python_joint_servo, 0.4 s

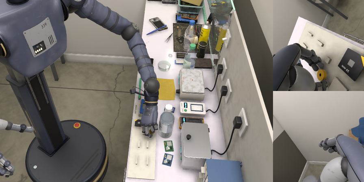R joints 59 105 -44 144 47 -63 140, 459 -372 500, 76 36 -54, 45 -89 3, 96, tips 15 -12 123, 21 106 124, 4 106 125, -13 107 122, -28 104 102. L joints 38 38 -64 80 73 -36 -61, 550 145 23, 32 5 -94, -17 99 -1, 26, tips 15 -26 124, 23 -67 125, 6 -68 126, -10 -40 66, -22 -39 60. Torso joints 777. Base. Camera 896 -499 1097, -38 56 -74, 83 56 1
right.servo_j([1.030, 1.830, -0.769, 2.508, 0.813, -1.095, 2.444])
right.gripper.move(0.096)
right.move_thumb(0.015, -0.012, 0.123)
right.move_index(0.021, 0.106, 0.124)
right.move_middle(0.004, 0.106, 0.125)
right.move_ring(-0.013, 0.107, 0.122)
right.move_little(-0.028, 0.104, 0.102)
left.servo_j([0.659, 0.659, -1.125, 1.403, 1.280, -0.626, -1.063])
left.gripper.move(0.026)
left.move_thumb(0.015, -0.026, 0.124)
left.move_index(0.023, -0.067, 0.125)
left.move_middle(0.006, -0.068, 0.126)
left.move_ring(-0.010, -0.040, 0.066)
left.move_little(-0.022, -0.039, 0.060)
torso.move(0.777)
base.move(0.000, 0.000, 0.000)

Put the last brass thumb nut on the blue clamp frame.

right.servo_j([1.030, 1.826, -0.765, 2.508, 0.814, -1.100, 2.443])
left.servo_j([0.659, 0.658, -1.126, 1.398, 1.280, -0.626, -1.066])
left.gripper.move(0.006)
left.move_thumb(0.015, -0.030, 0.124)
left.move_index(0.024, -0.063, 0.125)
left.move_middle(0.006, -0.063, 0.125)
left.move_little(-0.021, -0.039, 0.060)
